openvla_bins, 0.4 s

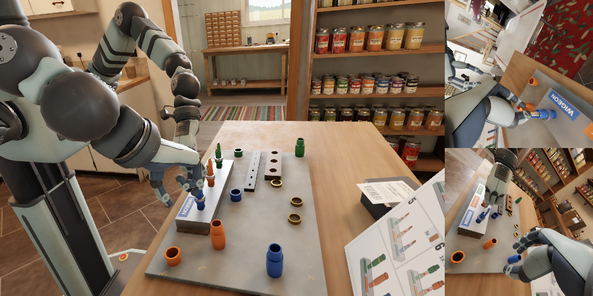R -68 75 398, 6 88 47, 74 -36 57, 31, tips 12 18 104, 20 61 105, 5 62 105, -9 34 55. L -76 53 591, 27 88 40, 23 -46 86, 1, tips 13 -29 104, 13 -48 106, 6 -37 56, -8 -35 50. Base. Camera 460, -8 -89 -45

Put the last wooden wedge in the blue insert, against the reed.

128 128 128 128 128 128 99 128 128 128 128 128 128 128 128 128 128 128 128 128 138 133 128 128 128 2 128 128 128 128 128 128 128 128 128 128 128 128 128 128 128
